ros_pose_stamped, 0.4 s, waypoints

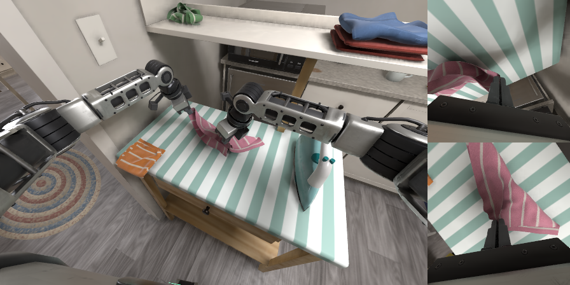R 503 25 933, 19 22 -96, 75 -66 -1, 3. L 620 188 955, 39 -21 -90, 84 49 25, 2. Base. Head 9 49. Camera 117 12 1354, 65 10 -75, 15 -99 0
right_pose: {position: {x: 0.5032, y: 0.0255, z: 0.9328}, orientation: {x: -0.900, y: -0.409, z: -0.133, w: 0.064}}
right_gripper: {position: 0.0027}
left_pose: {position: {x: 0.6198, y: 0.1882, z: 0.9547}, orientation: {x: 0.505, y: 0.832, z: 0.009, w: 0.228}}
left_gripper: {position: 0.0017}
base: {forward: 0.0000, left: 0.0000, turn_left: 0.000}
head: {pan: 0.151, tilt: 0.849}

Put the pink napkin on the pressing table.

right_pose: {position: {x: 0.5068, y: 0.0220, z: 0.9255}, orientation: {x: -0.902, y: -0.406, z: -0.134, w: 0.065}}
right_gripper: {position: 0.0000}
left_pose: {position: {x: 0.6199, y: 0.1885, z: 0.9542}, orientation: {x: 0.510, y: 0.829, z: 0.011, w: 0.229}}
left_gripper: {position: 0.0000}
